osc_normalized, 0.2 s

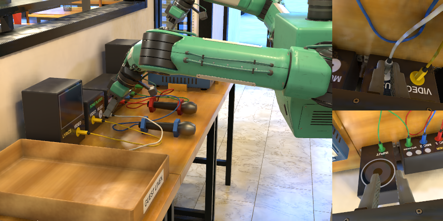R 498 -487 254, 48 -10 -87, 21 98 1, 25. L 668 -170 50, 50 -11 -86, 21 98 0, 10. Base. Camera 397 1293 541, 5 -95 -31, -100 -5 0

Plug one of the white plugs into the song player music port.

[0.000, 0.000, 0.000, 0.000, 0.000, 0.000, 0.54, 0.000, 0.000, 0.000, 0.000, 0.000, 0.000, 0.99, 0.000, 0.000, 0.000]
